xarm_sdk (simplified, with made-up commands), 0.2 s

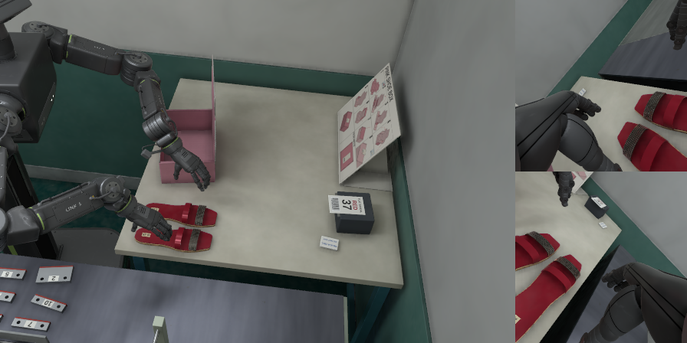R 446 -331 934, 0 0 -100, 99 -13 0, 81, tips 13 -12 103, 18 91 103, 4 91 104, -10 92 102, -23 88 85. L 548 -155 947, 8 -5 -100, -84 53 -10, 81, tips 13 12 102, 17 -89 104, 3 -91 105, -11 -92 101, -24 -89 85. Base. Camera 636 -1184 2045, 8 70 -71, 100 -6 6
right.set_servo_cartesian([446.2, -330.8, 934.1, -180.0, -0.1, 82.6])
right.set_gripper_position(850)
right.move_thumb(12.6, -11.9, 102.8)
right.move_index(18.1, 91.2, 103.4)
right.move_middle(3.5, 91.0, 104.3)
right.move_ring(-10.4, 91.5, 101.5)
right.move_little(-23.1, 88.4, 85.4)
left.set_servo_cartesian([548.3, -154.6, 947.1, -174.4, -0.1, -122.5])
left.set_gripper_position(850)
left.move_thumb(12.5, 12.3, 102.4)
left.move_index(17.3, -88.6, 104.3)
left.move_middle(3.2, -91.0, 104.6)
left.move_ring(-10.6, -91.5, 101.5)
left.move_little(-23.9, -89.5, 84.7)
base.move(0.0, 0.0, 0.0)

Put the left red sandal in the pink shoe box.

right.set_servo_cartesian([446.6, -331.9, 933.4, -179.9, -0.2, 82.5])
right.move_thumb(12.8, -11.7, 102.7)
right.move_index(18.1, 91.2, 103.5)
right.move_middle(3.5, 91.7, 104.1)
right.move_ring(-10.4, 91.7, 101.5)
right.move_little(-23.4, 89.8, 84.4)
left.set_servo_cartesian([553.5, -166.6, 911.0, -177.5, -0.2, -110.9])
left.move_thumb(12.6, 11.8, 102.3)
left.move_index(17.5, -91.1, 103.3)
left.move_middle(3.1, -91.5, 104.9)
left.move_ring(-10.5, -91.7, 101.4)
left.move_little(-24.0, -89.7, 84.9)
base.move(-0.2, 0.1, 0.0)
